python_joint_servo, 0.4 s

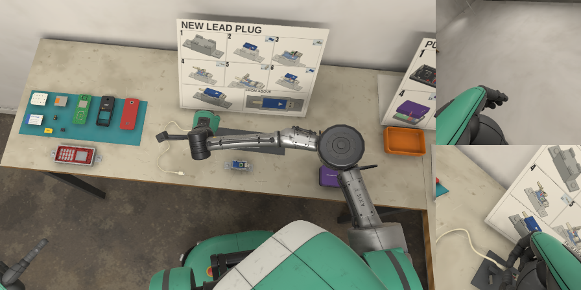R joints 104 0 -108 82 61 -79 103, 529 102 42, 0 -1 -100, 97 -24 1, 0, tips 18 35 106, 19 55 108, 7 45 65, -10 42 58, -21 41 52. L joints -39 12 74 121 144 -38 -6, 263 548 248, 88 -48 6, -43 -83 -35, 96, tips 15 12 123, 21 -106 124, 4 -106 125, -13 -107 122, -28 -104 102. Torso joints 237. Camera 166 113 1012, 30 -5 -95, -14 -99 1
right.servo_j([1.815, -0.007, -1.886, 1.431, 1.067, -1.385, 1.804])
right.gripper.move(0.000)
right.move_thumb(0.018, 0.035, 0.106)
right.move_index(0.019, 0.055, 0.108)
right.move_middle(0.007, 0.045, 0.065)
right.move_ring(-0.010, 0.042, 0.058)
right.move_little(-0.021, 0.041, 0.052)
left.servo_j([-0.684, 0.207, 1.296, 2.117, 2.505, -0.665, -0.103])
left.gripper.move(0.096)
left.move_thumb(0.015, 0.012, 0.123)
left.move_index(0.021, -0.106, 0.124)
left.move_middle(0.004, -0.106, 0.125)
left.move_ring(-0.013, -0.107, 0.122)
left.move_little(-0.028, -0.104, 0.102)
torso.move(0.237)

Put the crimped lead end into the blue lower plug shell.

right.servo_j([1.840, 0.040, -1.855, 1.601, 1.061, -1.484, 1.961])
right.move_thumb(0.018, 0.039, 0.104)
right.move_index(0.020, 0.052, 0.106)
right.move_ring(-0.010, 0.041, 0.058)
right.move_little(-0.021, 0.041, 0.053)
